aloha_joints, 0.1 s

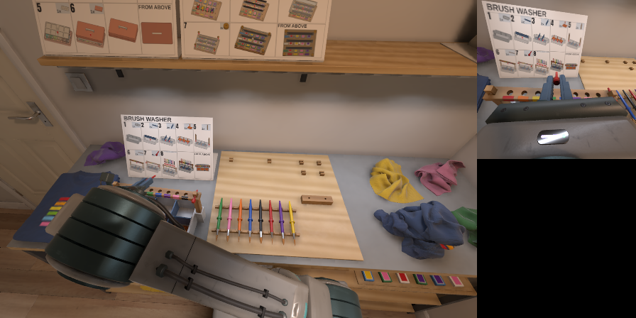R joints -84 49 -17 93 -69 58 120, 433 491 231, 90 -18 -40, -10 -97 21, 12. Torso joints 610. Base. Camera 4 154 802, 69 3 -72, 5 -100 0
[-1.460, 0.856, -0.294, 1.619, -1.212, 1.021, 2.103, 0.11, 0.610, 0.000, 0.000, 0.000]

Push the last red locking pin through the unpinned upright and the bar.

[-1.543, 0.978, -0.331, 1.457, -1.248, 1.134, 2.194, 0.00, 0.610, 0.000, 0.000, 0.000]
